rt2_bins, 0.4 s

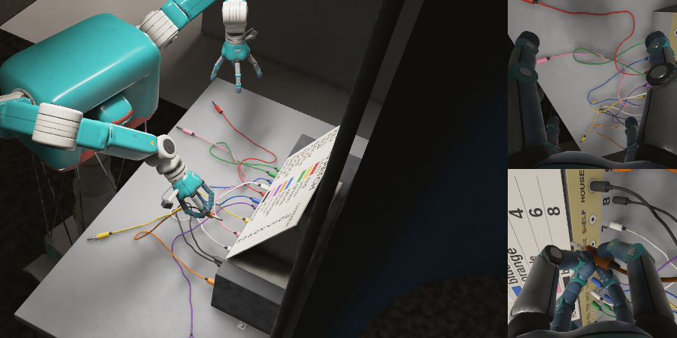R 542 -49 217, 68 18 -71, -66 57 -49, 9, tips 0 -7 118, 17 0 122, 0 15 122, -4 0 116. L 291 357 297, 16 0 -99, 69 71 11, 126, tips 0 73 123, 73 0 123, 0 -73 123, -73 0 123. Base. Camera 1134 -842 1513, -34 57 -74, 77 63 13

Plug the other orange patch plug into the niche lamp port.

0 120 193 103 128 130 126 255 128 128 128 128 128 128 128 128 128 128 128 128 128 128 128 128 128 128 0 128 128 128 128 128 128 128 128 128 128 128 128 128 128 128
